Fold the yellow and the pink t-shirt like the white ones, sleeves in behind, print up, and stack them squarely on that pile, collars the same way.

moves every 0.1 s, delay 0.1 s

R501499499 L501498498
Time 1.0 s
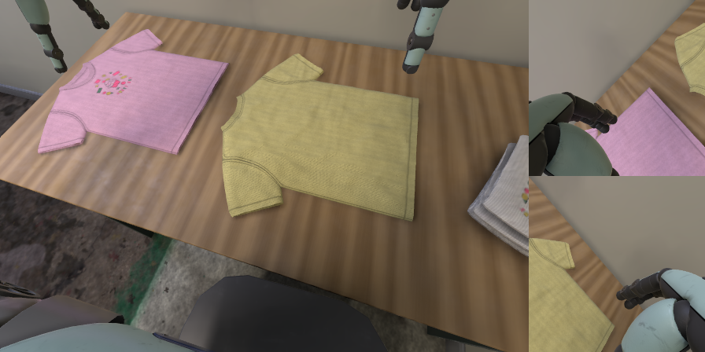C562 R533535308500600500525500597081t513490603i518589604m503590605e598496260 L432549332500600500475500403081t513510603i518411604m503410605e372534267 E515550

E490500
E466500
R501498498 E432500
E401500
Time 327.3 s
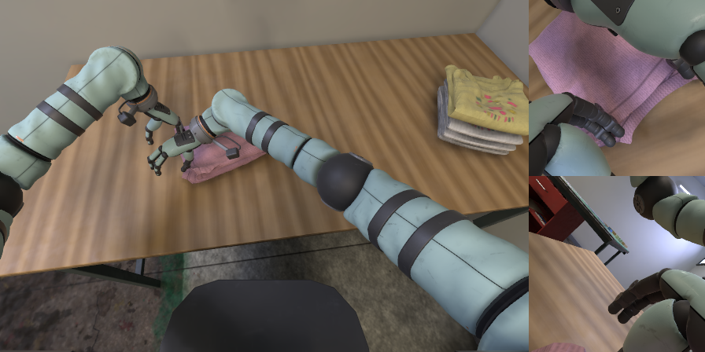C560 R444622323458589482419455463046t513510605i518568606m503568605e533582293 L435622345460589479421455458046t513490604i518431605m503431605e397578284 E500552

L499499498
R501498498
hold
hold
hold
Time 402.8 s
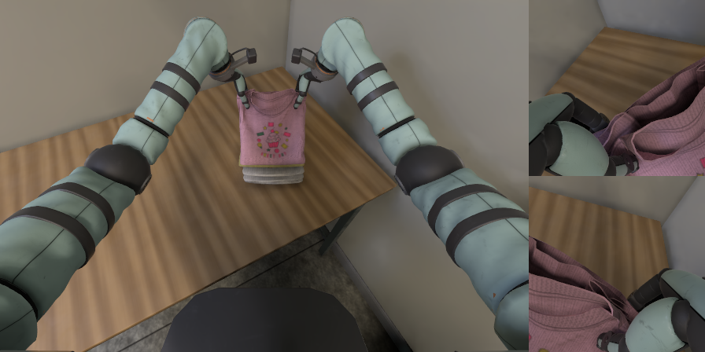C556 R521606378469591471499530595003t512533603i514549604m504548604e566579304 L488605378531591472501470405002t514467604i517452605m503454604e441579304 E500552

R500506506499499500500 L500507506499500500500
R500507505498499500500 L500507505499499500500
R500506504 L500506504499499500500
R499504504 L499504503499500500500
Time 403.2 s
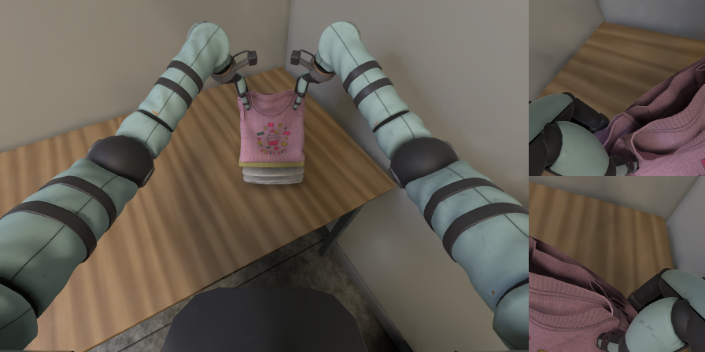C556 R521610382469590468498533594003t512533603i514549604m504548604e563576306 L488610381531590470502467405002t514467604i517452605m503454604e443576306 E500552

R500503502 L499503502499500500500
R500501500499500499500 L500501500
L500499499
R500498499500500500500
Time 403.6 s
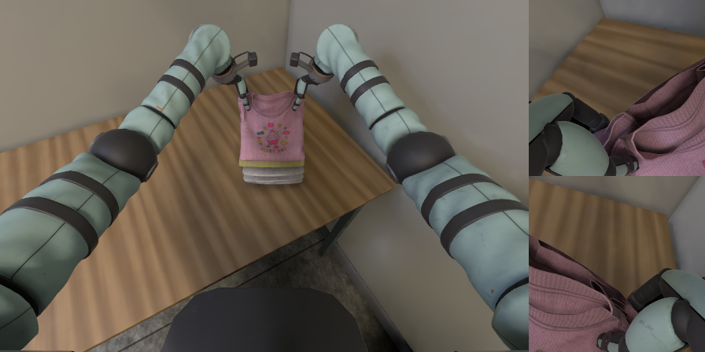C556 R521612383470589467498534594003t512533603i514549604m504548604e561574306 L488612383531589468502466406002t514467604i517452605m503454604e445573306 E500552

hold
R500498498
hold
hold
L500498497
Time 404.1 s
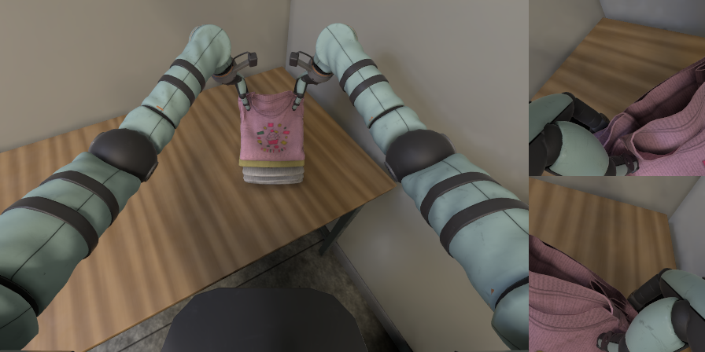C556 R521612384470589467498534594003t512533603i514549604m504548604e561574307 L488612383531589468502466406002t514467604i517452605m503454604e445573306 E500552

R501498497
L500498497
hold
hold
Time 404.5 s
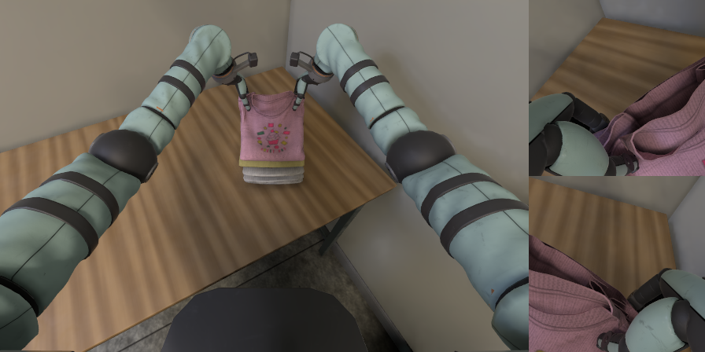C556 R521612383470589467498534594003t512533603i514549604m504548604e561574306 L488612383531590468502466406002t514467604i517452605m503454604e445574306 E500552

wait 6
R500500499 L500500498
R500503499 L500503499499500500500
R500507499499500500500 L499507499
R500510500498500500500 L499509500499500500500
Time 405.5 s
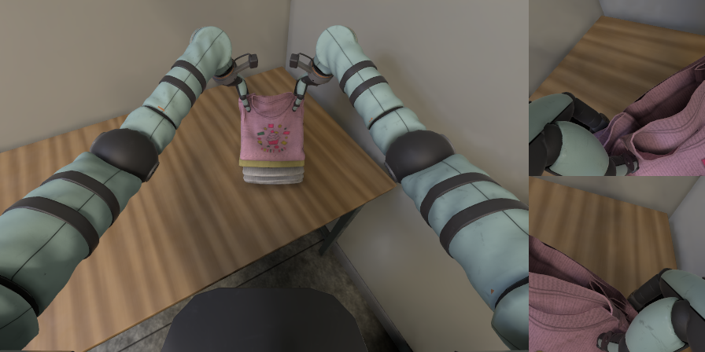C556 R521613384470589467498534594003t512533603i514549604m504548604e561574307 L488613383531589468502465406002t514467604i517452605m503454604e446573307 E500552

R500510501 L500511500498500500500
R500509500499500500500 L500510500498499500500
R500507499 L500507499
R500504499499500500500 L500504498
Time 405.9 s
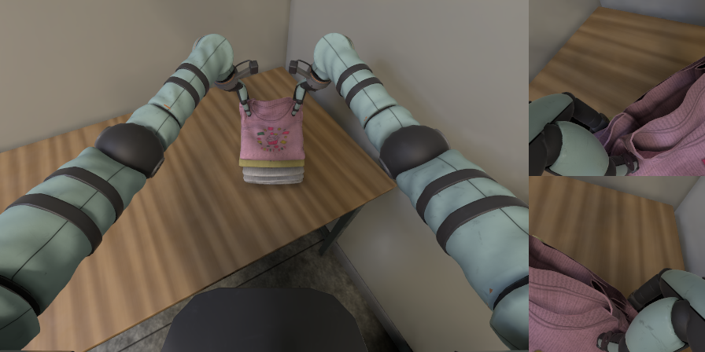C556 R521619385470588464498537593003t512533603i514549604m504548604e558572307 L488619384531588465502463407002t514467604i517452605m503454604e449571307 E500552

R500501498 L499501498
hold
hold
L500498497
hold
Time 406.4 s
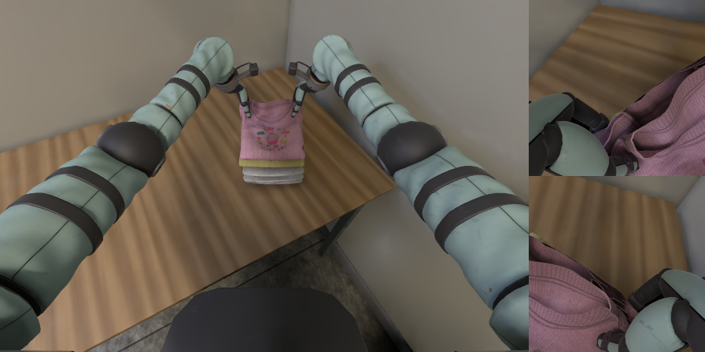C556 R521620385470588464498538593003t512533603i514549604m504548604e556571308 L488620384532588466503463407002t514467604i517452605m503454604e450570307 E500552

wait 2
L500498497499500499500
hold
L500497497500500500500
hold
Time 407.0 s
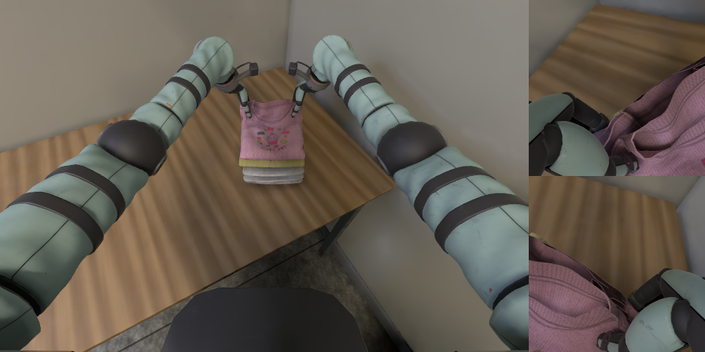C556 R521620385470588464498538593003t512533603i514549604m504548604e556571308 L489620384532588465502462407002t514467604i517452605m503454604e450570307 E500552

L499498496
hold
hold
R500498497501499500500 L499498497
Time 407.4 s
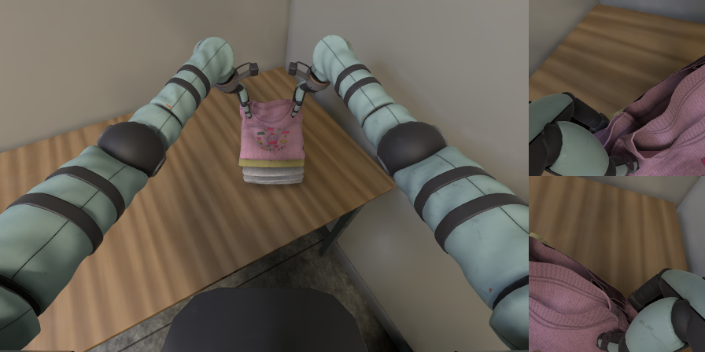C556 R521620385470588464498538593003t512533603i514549604m504548604e556571308 L489620384532588465502462407002t514467604i517452605m503454604e450570307 E500552

Rt503522490i503485494m500494497 L498498497501500500500t501480491i500515493m501505497
R500497497501500500500t503516493i503488496m500496498 L499497498502500500500t500493497i501506497m500500499
R500497498502500500500t501504499i502495499m500501500 L499497498503500500500t499503501i501499500m500497501
R500497499503500500500t500494501i501503501m500505501 L499497498503500500500t498507501i500495500m500494501
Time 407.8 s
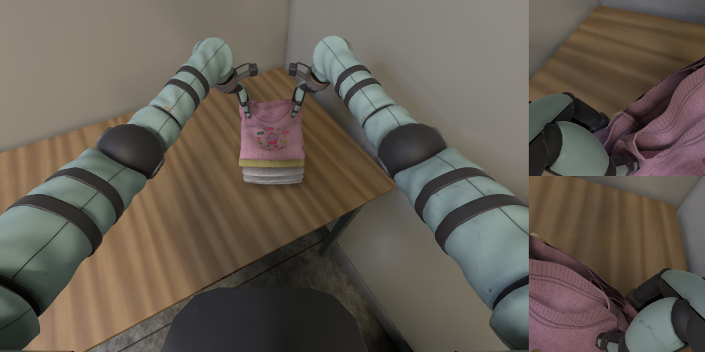C556 R521620385470589465498536593004t513532604i516549605m503548604e557572307 L488620384532589466502464407003t514468604i518452605m504452605e449571307 E500552

R500497499503500500500 L500497499503500500500i500497500m500496500
R500497500504500500500t499491500i501506500m500507501 L500497500503500500500t498508500i500493500m500494500
R501497500504500500500t499495500i501503500m500502500 L500497500504500500500t499503500i500498500m500498500
R500497500504500500500t500494500i501506500m500505500 L499497501504500500500t500505500i500495500m500495500
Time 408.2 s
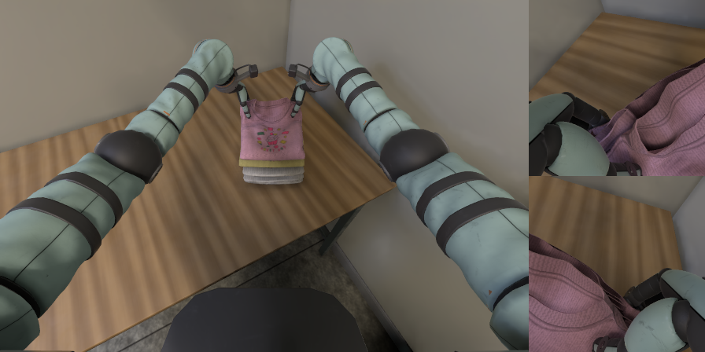C556 R521619386470590469497532595015t513526604i517553605m503553605e559574307 L488619385532590470502468405016t513475605i518447605m503447605e447574306 E500552

R500497500504500501500t500498500i500502500m500502500 L499497501504500500500t500501500i500498500m500498500
R500497501504500501500t500495500i500505500m500505500 L499497500504500500500t501505500i500495500m500495500
R499497501504500500500t500498500i500502500m500502500 L499498500504500500500t500502500i500498500m500498500
R500497501504500500500t500495500i500505500m500505500 L500497501505500500500t500506500i500495500m500495500
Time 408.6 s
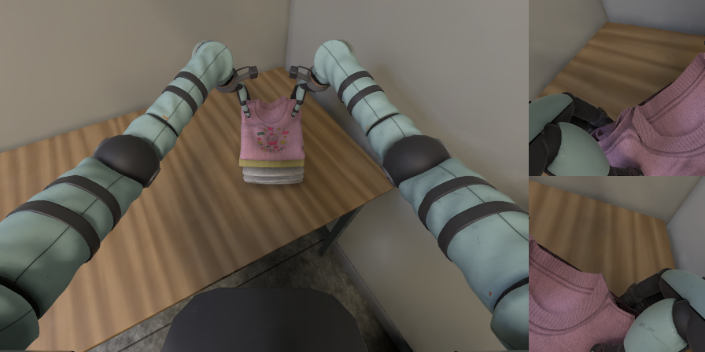C556 R521619387469592474497526597024t512521604i518558605m503558605e560576306 L488619386532592476502474404024t512479605i518442605m503442605e445576305 E500552

R500497502505500500500t500498500i500502500m500502500 L500497502505500500500t500502500i500499500m500498500
R500497503506500500500t500494500i500505500m500506500 L500497503505500500500t500506500i500495500m500494500
R500497503506500500500t500498500i500502500m500502500 L499497503506500500500t500502500i500499500m500498500
R500497503507500500500t500494500i500505500m500505500 L499497503507500500500t500506500i500494500m500494500
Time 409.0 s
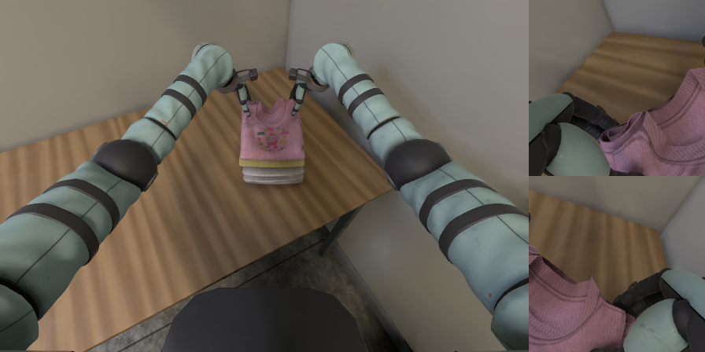C556 R521619389470593480497520598031t512518604i518562605m503561605e562578305 L488619388531593481502480402031t512483605i518439605m503439605e444578305 E500552

R500498504507500500500t500498500i500502500m500502500 L500498504507500500500t500501500i500498500m500499500
R499498504506500501500t500494500i500505500m500506500 L500498504506500500500t500506500i500494500m500494500
R500497504506500501500t501498500i500502500m500502500 L499498504506500500500t500502500i500499500m500499500
R500497503506500500500t501494500i500506500m500505500 L499498503506500500500t500506500i500494500m500494500
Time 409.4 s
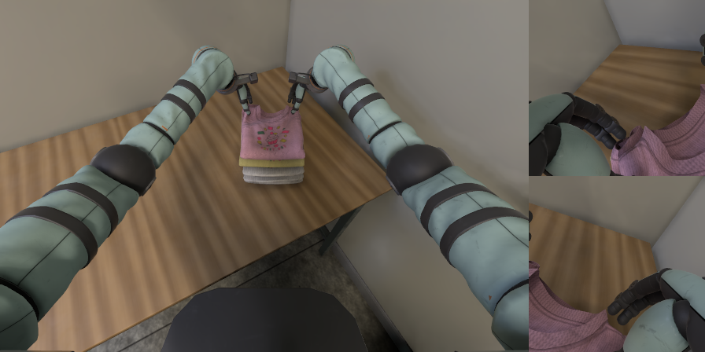C556 R521618392469595490497510600042t512512604i518567606m503567605e563580304 L488618391531595492502490400041t512487605i518434605m503433605e443580304 E500552

R499498502505500500500t500498500i500502500m500502500 L499497502505500500500t500502500i500498500m500498500
R499498501503500500500t500494500i500506500m500506500 L500497502503500500500t501506500i500494500m500494500
R500498500502500500500 L500498501502500500500
L500498499
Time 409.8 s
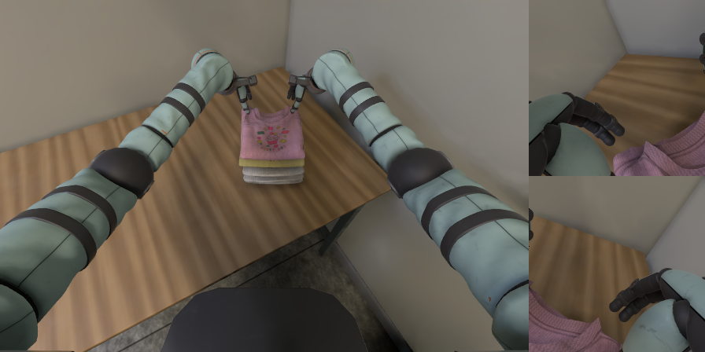C556 R521618394469595497497502600051t513508604i518571606m503571605e563581303 L488618393531595498502497400051t512492605i518429605m503429605e442581303 E500552

hold
hold
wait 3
L500498499
hold
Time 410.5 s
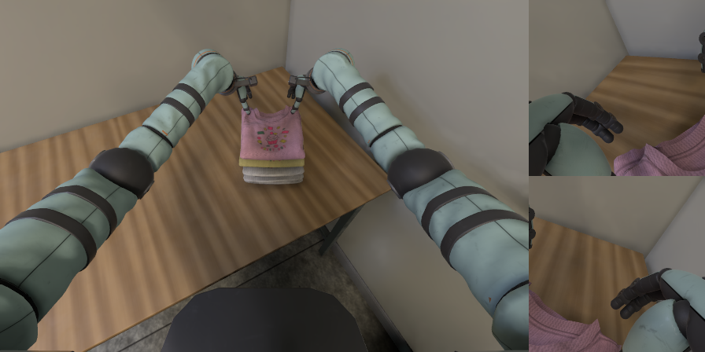C556 R521618394469595497497502600058t513504604i518575606m503575605e564581303 L488618393531595499502498400057t513496605i518426605m503426605e442581303 E500552

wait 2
R500497499 L499497499
R500494499501501500500 L499494499501500500500
R500491498502501500500 L500491498502500500500
R500489498502500500500 L500489498503500500500
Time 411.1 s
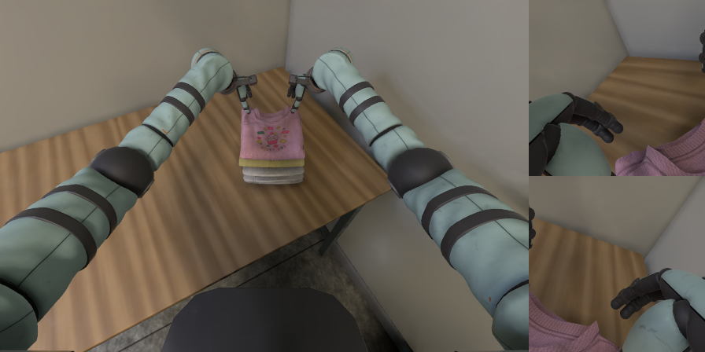C556 R521617395469595498498501600058t513504604i518575606m503575605e564581303 L488617394531595500502499400057t513496605i518426605m503426605e442580303 E500552

R500487498503500500500 L500487498503500500500
R500485498503500500500 L500486498503500500500
R500486498503500500500 L500486498503500500500
R500486498503500500500 L500487498503500500500
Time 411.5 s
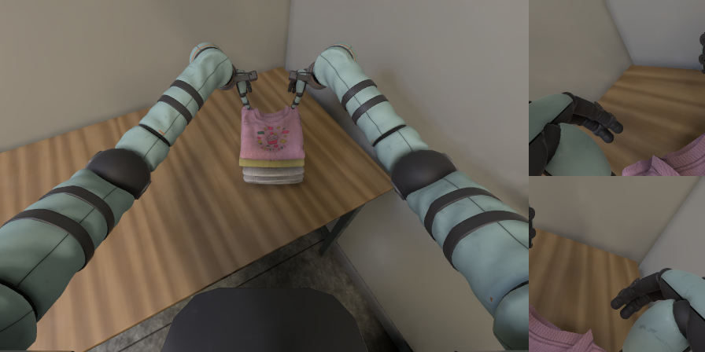C556 R521612395469595502498497600058t513504604i518575606m503575605e566581303 L488612394531595504502503400057t513496605i518426605m503426605e440581303 E500552

R500486496503500500500 L500487496
R501487494503500500500 L500486493503500500500
R502486490503500500500 L499485489503500501500
R502484486503500500500 L499484486503500500500
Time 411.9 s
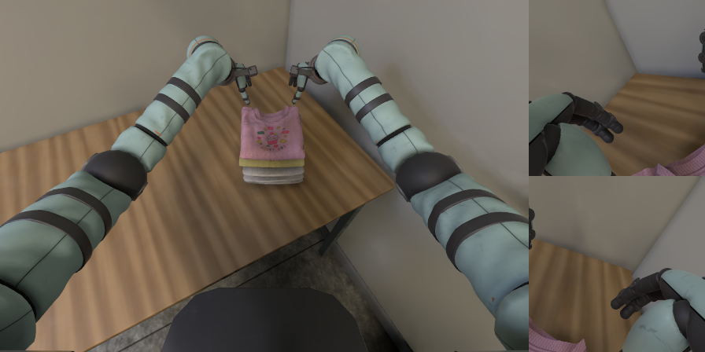C556 R521607394469595506498493600058t513504604i518575606m503575605e568582302 L488607393531595508502507400057t513496605i518426605m503426605e438582302 E500552

R502484483503500500500 L499484483503500500500
R502484481503500501500 L498484481503500500500e488508495
R503484479503500501500 L498484479503500500500
R503484478503500500500 L499484477503500500500
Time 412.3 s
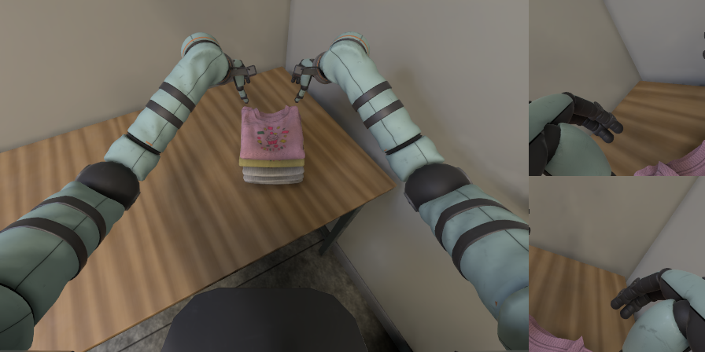C556 R522602388469595510498488599058t513504604i518575606m503575605e573587299 L487602387530595512503511401057t513496605i518426605m503426605e433586300 E500552

R503484477503500500500 L499484477503500500500
R503485477503500500500 L498485477503500500500
R503486479502499500500 L498487479503500500500
R503487481502499500500 L499488481502501500500
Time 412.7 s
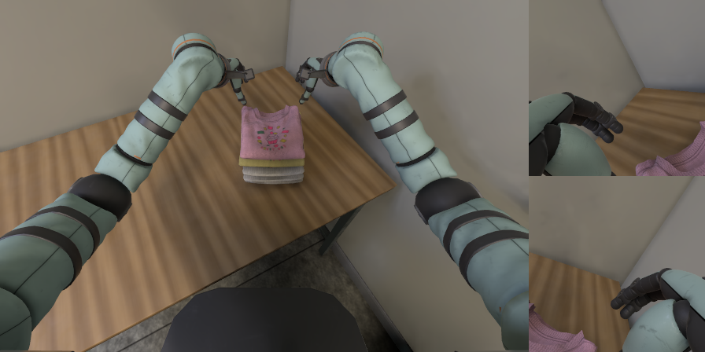C556 R523594378469594516498482598058t513504604i518575606m503575605e578591295 L487594377530594517503517402057t513496605i518426605m503426605e429591296 E500552

R502490483502500500500 L499490483501501500500
R501491485 L499491485501500500500
R501493489501500500500 L499493489501500500500
R501495493 L499495493
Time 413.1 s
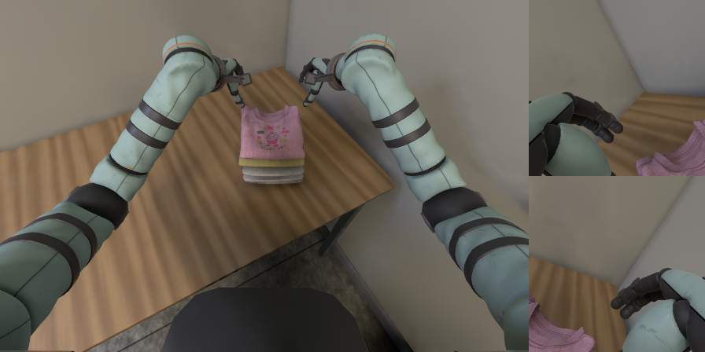C556 R524590371469593519498480598058t513504604i518575606m503575605e581593292 L486590370530593520503520402057t513496605i518426605m503426605e427594294 E500552

L500497496
hold
hold
hold
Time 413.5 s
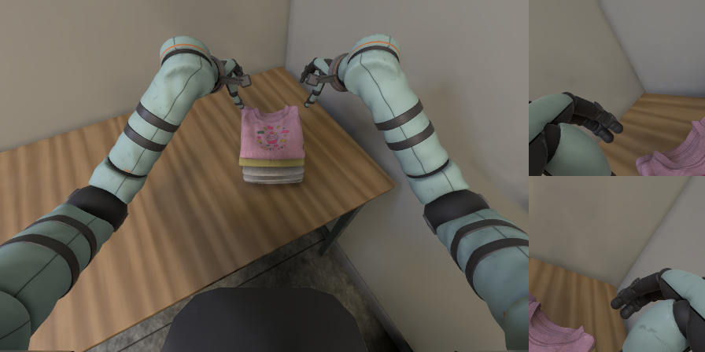C556 R525589369469593519498479598058t513504604i518575606m503575605e582593292 L486589368531593520502521402057t513496605i518426605m503426605e427594294 E500552

hold
hold
hold
hold
